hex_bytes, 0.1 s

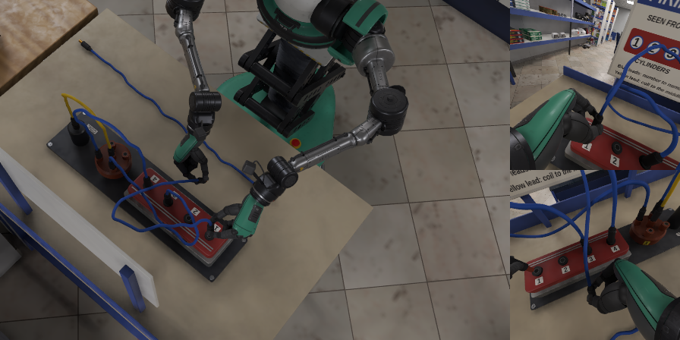R 1 1474 628, 46 75 -47, -89 41 -20, 3, tips 14 35 124, 15 60 127, 7 45 62, -10 44 55, -22 42 50. L 35 1415 476, -76 65 1, 1 -1 100, 4, tips 15 -34 124, 16 -62 126, 6 -45 63, -10 -44 55, -22 -42 51. Base. Camera 1559, 9 91 41, 100 -10 0

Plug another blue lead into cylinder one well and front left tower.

800800800800800800FFF8008008008008008008008008008008008008008008007E2800819800800800FFF800800800800800800800800800800800800800800800800800800
